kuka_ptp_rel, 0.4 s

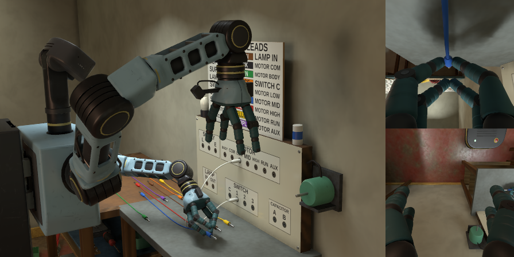R joints 18 136 4 93 -42 109 95, 320 -420 443, 0 0 -100, 0 100 0, 112, tips 19 -66 131, 19 66 131, -19 66 131, -19 -66 131. L joints 54 36 -68 93 97 -52 -139, 486 -13 62, 3 -76 -64, 100 4 0, 8, tips 19 10 132, 19 -14 131, -19 -6 130, -19 7 130. Torso joints 683. Base. Camera -236 -1310 691, 45 87 -20, 88 -47 -3

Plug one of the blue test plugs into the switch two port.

L: PTP_REL {A1 0.34, A2 1.14, A3 -0.04, A4 1.73, A5 -1.63, A6 1.32, A7 3.71}
L: GRIP(0.0)
